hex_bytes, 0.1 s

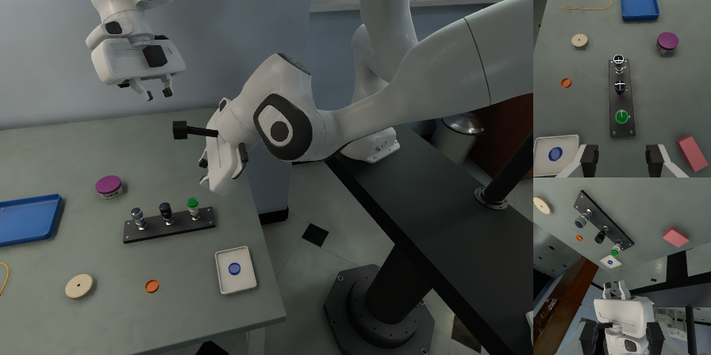R -228 338 593, 39 77 -51, 51 28 81, 45. L -117 440 457, -60 79 -11, -18 0 98, 44. Camera 606, 2 71 71, 100 -3 0

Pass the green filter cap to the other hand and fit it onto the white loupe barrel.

8008018008008008006F280D8017AE80080080071D
